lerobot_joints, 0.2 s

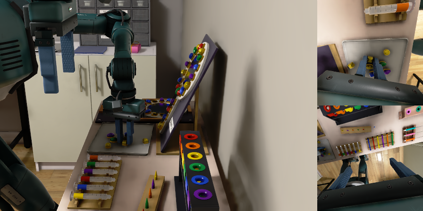R joints 135 71 -98 123 -58 111 -123, 301 -294 1122, 0 0 -100, 0 -100 0, 110. L joints 86 29 -105 113 -100 76 -25, 371 76 823, 0 -1 -100, -94 34 0, 20. Torso joints 358. Base. Camera 458 -885 1290, 1 94 -35, 100 -1 1
{"right_j1.pos": 134.8, "right_j2.pos": 71.4, "right_j3.pos": -97.7, "right_j4.pos": 123.3, "right_j5.pos": -57.8, "right_j6.pos": 110.6, "right_j7.pos": -123.1, "right_grip.pos": 100, "left_j1.pos": 85.9, "left_j2.pos": 29.5, "left_j3.pos": -105.0, "left_j4.pos": 113.2, "left_j5.pos": -100.3, "left_j6.pos": 75.5, "left_j7.pos": -24.6, "left_grip.pos": 18, "t1.pos": 358.2, "forward.pos": 0.0, "left.pos": 0.0, "turn_left.pos": 0.0}

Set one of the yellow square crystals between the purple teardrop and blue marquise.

{"right_j1.pos": 134.8, "right_j2.pos": 71.4, "right_j3.pos": -97.6, "right_j4.pos": 123.3, "right_j5.pos": -57.8, "right_j6.pos": 110.6, "right_j7.pos": -123.1, "right_grip.pos": 100, "left_j1.pos": 85.9, "left_j2.pos": 29.6, "left_j3.pos": -105.0, "left_j4.pos": 113.3, "left_j5.pos": -100.4, "left_j6.pos": 75.4, "left_j7.pos": -24.7, "left_grip.pos": 0, "t1.pos": 358.2, "forward.pos": 0.0, "left.pos": 0.0, "turn_left.pos": 0.0}
